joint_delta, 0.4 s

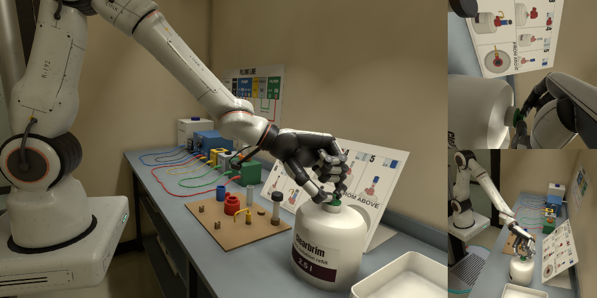R joints 0 10 125 -139 30 73, 692 -116 949, 37 -72 -58, 90 42 6, 0, tips 25 50 154, 26 80 156, 9 64 89, -15 61 79, -31 59 72. Torso joints 444. Base. Camera 353 -560 1182, 17 96 -24, 99 -17 2

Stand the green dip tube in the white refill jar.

R500500500500500500502t500499500i500502500m500500501r500500500l501500500 B500500500
